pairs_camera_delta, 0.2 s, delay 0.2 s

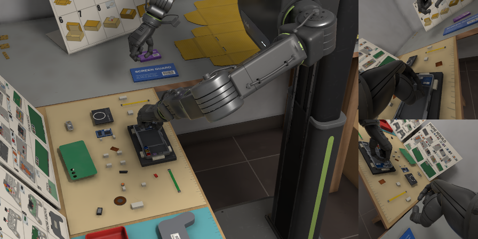R -120 -194 1814, 0 79 61, -78 39 -50, 7, tips 15 25 91, 15 54 91, 6 36 62, -8 34 55, -18 33 50. L -85 22 1693, -6 66 75, 84 44 -32, 0, tips 15 -32 91, 16 -43 91, 5 -36 62, -8 -34 55, -18 -33 50. Base. Camera 1084, 0 -79 -61

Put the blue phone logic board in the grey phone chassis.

R: position x=+0 y=+0 z=+0 grip=-1 middle middle_x=+0 middle_y=+0 middle_z=+0 ring ring_x=+0 ring_y=+0 ring_z=+0 little little_x=+0 little_y=+0 little_z=-1 | L: position x=+0 y=+8 z=+5 rotation rx=+0.3 ry=+0.3 rz=+0.3 thumb thumb_x=+0 thumb_y=-6 thumb_z=-3 index index_x=+1 index_y=+5 index_z=-3 middle middle_x=+0 middle_y=+0 middle_z=-2 ring ring_x=+0 ring_y=+0 ring_z=-2 little little_x=+1 little_y=+0 little_z=-2 | base forward=+0 left=+0 turn_left=+0.0
